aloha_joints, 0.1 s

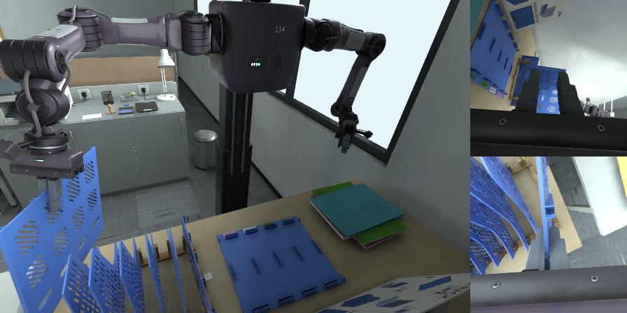R joints 80 99 -85 92 -71 -9 -79, 385 -626 356, 21 -20 -96, -34 -93 12, 3. L joints -6 86 -84 102 65 40 -29, 280 309 268, 69 -71 -14, 10 -10 99, 20. Torso joints 929. Base. Camera 879 -429 728, -78 34 -53, 38 92 4
[-0.110, 1.504, -1.465, 1.780, 1.128, 0.702, -0.504, 0.19, 1.395, 1.724, -1.488, 1.600, -1.243, -0.149, -1.375, 0.03, 0.929, 0.000, 0.000, 0.000]

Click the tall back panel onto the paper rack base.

[-0.108, 1.503, -1.464, 1.778, 1.125, 0.702, -0.504, 0.19, 1.421, 1.873, -1.536, 1.839, -1.250, -0.261, -1.087, 0.00, 0.929, 0.000, 0.000, 0.000]
